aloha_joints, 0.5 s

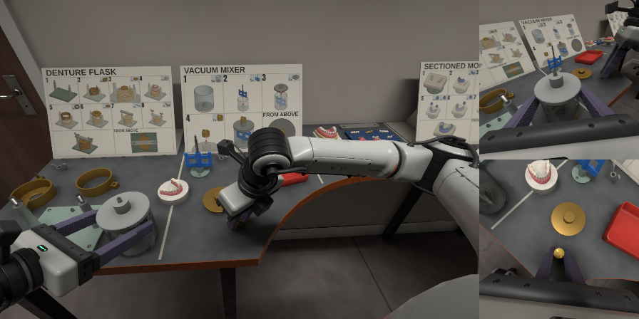R joints 64 56 -68 125 -117 88 56, 444 -213 21, 30 5 -95, 15 -99 0, 25. L joints 67 50 -88 112 -131 15 23, 530 9 76, 50 -78 -38, -84 -54 0, 95. Torso joints 332. Base. Head -30 37. Camera 145 -44 466, 69 -40 -60, -50 -86 0
[1.174, 0.867, -1.531, 1.947, -2.289, 0.255, 0.404, 0.74, 1.117, 0.971, -1.190, 2.175, -2.038, 1.538, 0.974, 0.20, 0.332, 0.000, 0.000, 0.000, -0.527, 0.645]

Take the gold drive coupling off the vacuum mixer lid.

[1.174, 0.866, -1.532, 1.945, -2.288, 0.255, 0.404, 0.66, 1.109, 0.975, -1.190, 2.175, -2.046, 1.523, 0.974, 0.41, 0.332, 0.000, 0.000, 0.000, -0.527, 0.645]
